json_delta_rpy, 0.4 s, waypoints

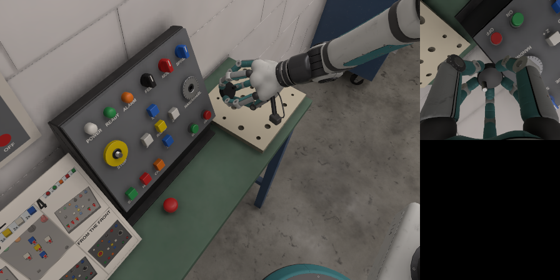R 624 -189 179, 74 22 -64, 66 -5 75, 40, tips 0 -28 146, 27 -9 146, 17 23 146, -16 22 146, -26 -9 146. Base. Camera 335 341 831, 31 -47 -83, -81 -59 4

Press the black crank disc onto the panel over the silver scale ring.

{"arm": {"position": {"x": 4.9, "y": 50.9, "z": 40.9}, "rotation": {"roll": -4.3, "pitch": -15.3, "yaw": -3.0}, "grip": 0.16, "thumb": {"thumb_x": 0.0, "thumb_y": 11.1, "thumb_z": -4.9}, "index": {"index_x": -17.9, "index_y": 5.2, "index_z": -8.1}, "middle": {"middle_x": -9.2, "middle_y": -12.7, "middle_z": -6.9}, "ring": {"ring_x": 10.6, "ring_y": -14.1, "ring_z": -8.3}, "little": {"little_x": 16.0, "little_y": 5.1, "little_z": -7.6}}, "base": {"forward": 0.0, "left": -0.2, "turn_left": 0.0}}
